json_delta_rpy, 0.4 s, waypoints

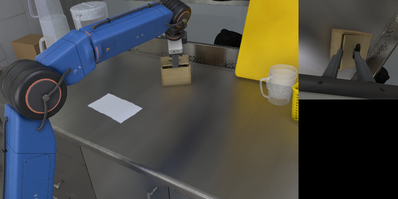R 1061 -53 959, 42 34 -84, 66 53 54, 36. Camera 221 -695 1432, 61 59 -52, 64 -76 -11

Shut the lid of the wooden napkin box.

{"arm": {"position": {"x": -10.1, "y": -8.1, "z": -3.5}, "rotation": {"roll": -0.1, "pitch": 0.1, "yaw": 0.0}}}
